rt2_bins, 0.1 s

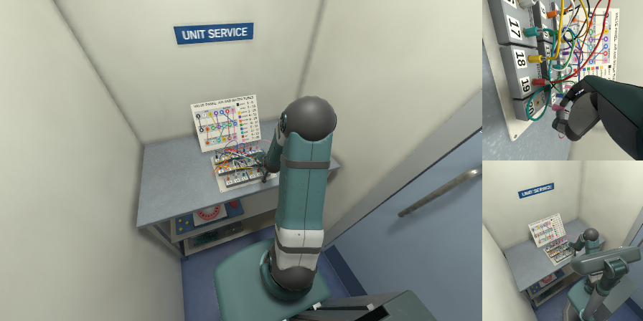R 538 -191 77, 21 -58 -79, 95 32 3, 2, tips 18 34 107, 19 56 109, 6 45 63. Base. Head -19 47. Camera 15 147 740, 65 -22 -73, -32 -95 0

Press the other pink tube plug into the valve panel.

0 128 128 122 128 126 128 255 128 127 128 127 129 128 128 128 128 128 128 128 128 128
